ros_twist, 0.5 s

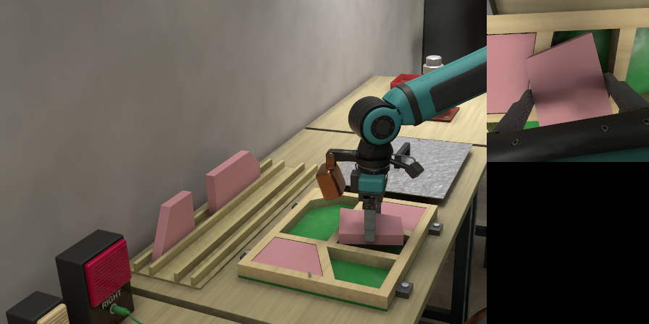R 457 262 49, 0 0 -100, -9 100 0, 102. Base. Camera 220 1420 646, 38 -85 -36, -92 -39 -6

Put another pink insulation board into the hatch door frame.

twist: {linear: {x: -0.016, y: 0.024, z: 0.014}, angular: {x: 0.00, y: 0.00, z: -0.42}}
gripper: {position: 0.096}
cmd_vel: {linear: {x: 0.000, y: 0.000}, angular: {z: 0.000}}
